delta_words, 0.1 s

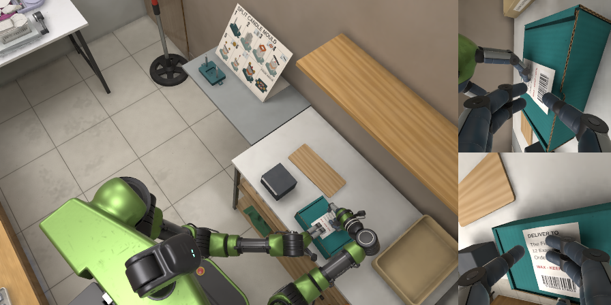R 433 1370 389, -14 91 38, 39 41 -83, 27, tips 0 -22 145, 12 23 147, -12 22 147. L 364 1361 324, 73 48 49, -40 88 -27, 20, tips 0 19 145, 12 -18 146, -12 -18 147. Base. Camera 2271, 1 90 44, 100 -1 0

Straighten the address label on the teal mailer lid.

R left 2 down 11 near 1 tipleft 1 open 18t500500500i500510503m500524503 L left 2 near 1 tipaway 0 open 10t500507500i500493500m500493500 B500500500
